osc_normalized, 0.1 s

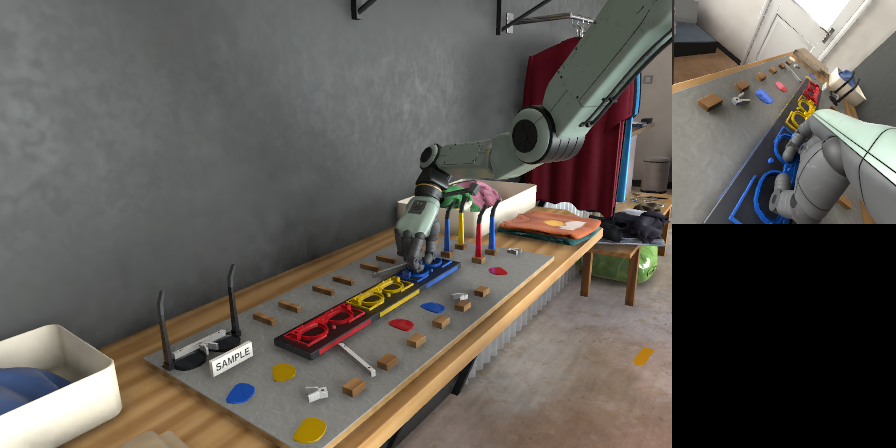R 607 52 29, 0 0 -100, -42 91 0, 10, tips 21 35 129, 25 75 131, 8 54 76, -14 52 67. Base. Camera -265 715 436, 86 -44 -26, -47 -88 -5

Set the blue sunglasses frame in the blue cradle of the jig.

[0.000, 0.000, 0.000, 0.000, 0.000, 0.000, 1.00, -0.006, -0.019, 0.006, 0.000, 0.025, 0.006, 0.000, 0.000, 0.000, 0.000, 0.000, 0.000, 0.000, 0.000, 0.000]
